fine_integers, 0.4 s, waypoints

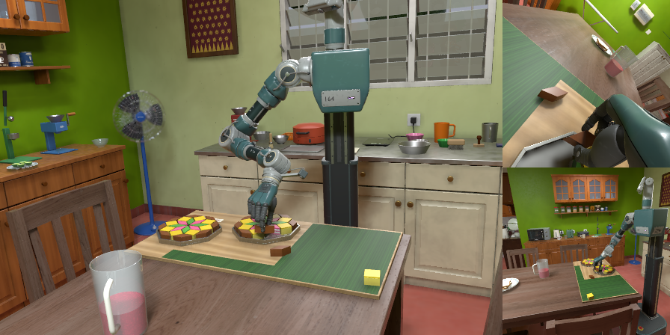R 430 -205 815, 13 -7 -99, 97 -21 14, 12, tips 15 26 124, 15 62 125, 6 44 72, -9 40 64, -21 39 58. Base. Camera 1658 109 1302, -94 -27 -22, -26 96 -6
42994,-20547,81510,23367,18877,790,1247,1500,2569,12395,1524,6242,12549,621,4389,7171,-949,4014,6374,-2123,3926,5777,0,0,0

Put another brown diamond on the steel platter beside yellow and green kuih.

43136,-20626,79484,23374,18872,792,965,1442,2712,12438,1516,6114,12468,614,4383,7155,-955,4022,6357,-2107,3925,5770,-5,14,0
